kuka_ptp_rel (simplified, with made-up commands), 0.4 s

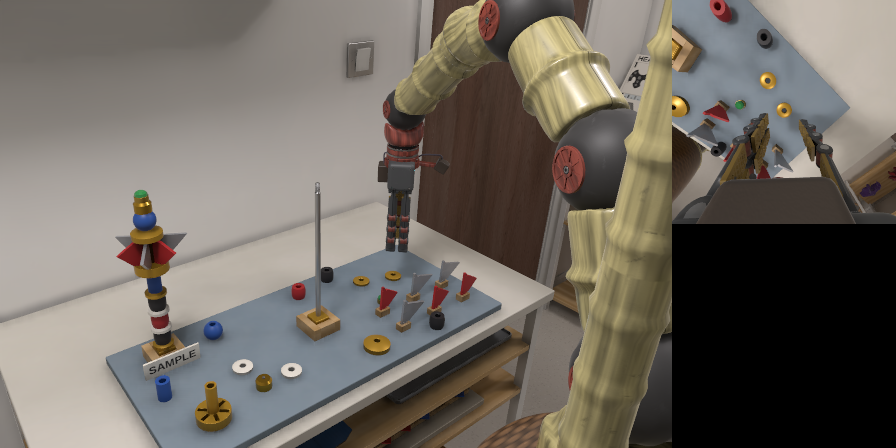R joints 18 26 21 78 0 55 -67, 656 -207 901, 0 0 -100, 75 -66 0, 49. Torso joints 133. Base. Camera -172 520 1471, 74 -51 -44, -56 -83 1

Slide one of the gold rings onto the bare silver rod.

PTP_REL {A1 -0.04, A2 0.82, A3 0.51, A4 -0.07, A5 0.01, A6 -1.18, A7 -0.46}
